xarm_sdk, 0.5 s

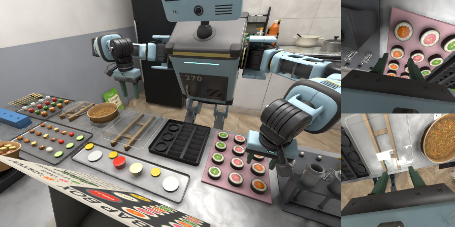R 413 -261 953, 1 0 -100, 0 -100 0, 56. L 533 292 860, -26 0 -97, 1 -100 0, 53. Base. Camera 948 187 1273, -76 -36 -54, -40 92 -5
right.set_servo_cartesian([412.7, -261.2, 952.9, -179.9, -0.4, -0.1])
right.set_gripper_position(430)
left.set_servo_cartesian([532.7, 292.1, 859.9, 180.0, 15.2, 0.4])
left.set_gripper_position(409)
base.move(0.0, 0.0, 0.0)

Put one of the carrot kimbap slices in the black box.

right.set_servo_cartesian([412.2, -261.4, 953.3, -179.9, -0.4, -0.1])
left.set_servo_cartesian([536.7, 294.9, 850.7, 180.0, 15.2, 0.4])
base.move(-0.1, 0.2, 0.0)
